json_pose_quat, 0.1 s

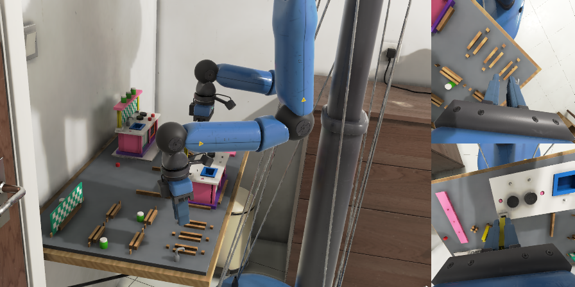R 302 -95 909, 0 0 -100, 0 100 0, 12. L 266 322 867, -13 -8 -99, -53 85 0, 20. Base. Camera 36 1354 1536, 14 -91 -40, -98 -18 7
{"right": {"position": [0.302, -0.095, 0.909], "rotation": [0.001, 0.001, -1.000, 0.000], "gripper": 0.012}, "left": {"position": [0.266, 0.322, 0.867], "rotation": [0.075, 0.276, -0.958, 0.022], "gripper": 0.020}, "base": [0.000, 0.000, 0.000]}

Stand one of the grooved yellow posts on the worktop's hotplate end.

{"right": {"rotation": [0.001, 0.000, -1.000, -0.001], "gripper": 0.000}, "left": {"position": [0.266, 0.364, 0.853], "rotation": [0.082, 0.230, -0.970, 0.019]}}
